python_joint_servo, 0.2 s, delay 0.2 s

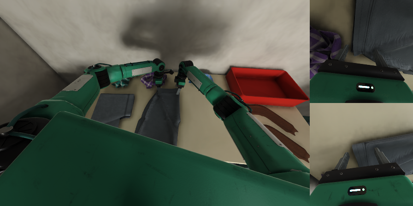R joints 62 -1 -66 42 -119 86 116, 704 11 40, -11 8 -99, -97 -21 9, 80. L joints 65 26 -82 69 79 -78 -37, 669 147 40, -8 -12 -99, -98 -19 11, 78. Torso joints 721. Base. Head 17 57. Camera 124 21 698, 51 16 -84, 29 -96 0
right.servo_j([1.080, -0.022, -1.147, 0.729, -2.080, 1.504, 2.028])
right.gripper.move(0.080)
left.servo_j([1.136, 0.448, -1.437, 1.198, 1.370, -1.354, -0.647])
left.gripper.move(0.078)
torso.move(0.721)
base.move(0.000, 0.000, 0.000)
head.move(0.299, 1.001)

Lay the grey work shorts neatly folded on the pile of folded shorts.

right.servo_j([1.066, -0.044, -1.156, 0.672, -2.085, 1.465, 2.002])
left.servo_j([1.125, 0.431, -1.466, 1.159, 1.376, -1.315, -0.662])
